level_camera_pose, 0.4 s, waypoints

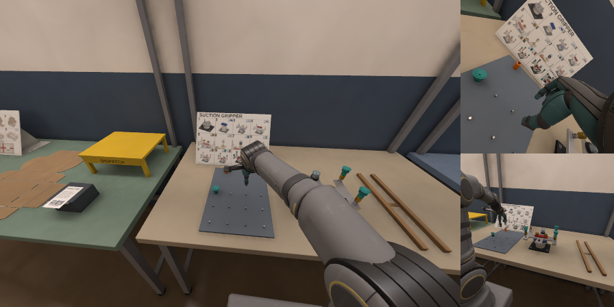R 64 427 449, 1 100 1, 8 -1 100, 27, tips 12 12 105, 13 67 106, 5 37 62. Base. Camera 562, 0 57 82, 100 0 0
R516607362501600501508499600027t500500500i500500500m500500500 B500500500

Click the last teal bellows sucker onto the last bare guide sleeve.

R484626373499600500508501600027
